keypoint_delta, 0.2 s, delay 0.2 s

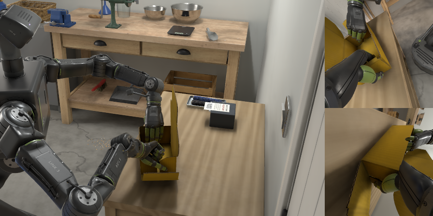R 26 839 1124, 77 63 -8, -3 16 99, 0, tips 14 37 124, 17 50 125, 6 46 63, -10 43 56, -22 42 51. L -37 846 1333, -7 100 3, -7 -3 100, 11, tips 15 -42 124, 21 -67 125, 4 -70 124, -12 -71 121, -27 -68 109. Base. Camera 871, 1 47 88, 100 -3 0

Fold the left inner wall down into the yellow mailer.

R502508501498501497499501497t503525489i505477488m500499500r500500500l501499501 L500500513502503461501497483t506463477i499521492m500510497r500507499l500502500 B500500500
